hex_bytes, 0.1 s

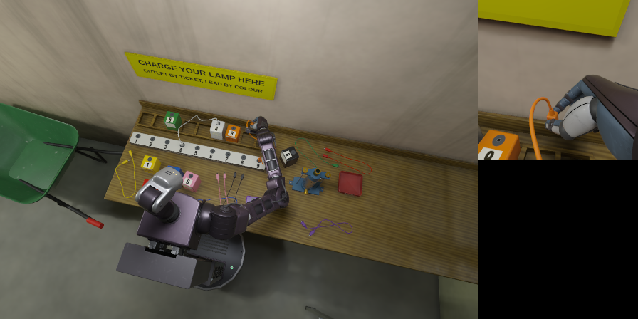R 53 1192 674, -46 81 36, 44 -13 89, 2, tips 13 28 104, 13 49 105, 6 38 53, -9 36 47, -18 35 43. Base. Camera 1387, -1 93 37, 100 1 0

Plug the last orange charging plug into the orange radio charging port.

8697B39047ED86B8C4FEF800800800800800800800800800800800800800800800800800800
